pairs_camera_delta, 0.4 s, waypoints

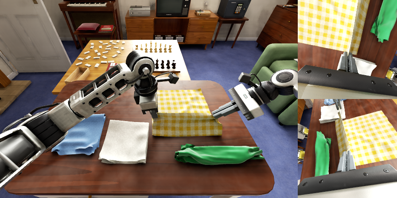R 249 56 498, -71 50 50, 0 -71 70, 2. L 20 55 495, 21 69 69, 0 71 -71, 2. Base. Head 0 46. Camera 1276, 0 -70 -72

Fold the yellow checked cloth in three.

R: position x=+1 y=-7 z=+36 rotation rx=-4.7 ry=-0.1 rz=-0.1 grip=+1 | L: position x=+0 y=-7 z=+36 rotation rx=-4.4 ry=+0.1 rz=-0.1 grip=+2 | base forward=+0 left=+0 turn_left=+0.0
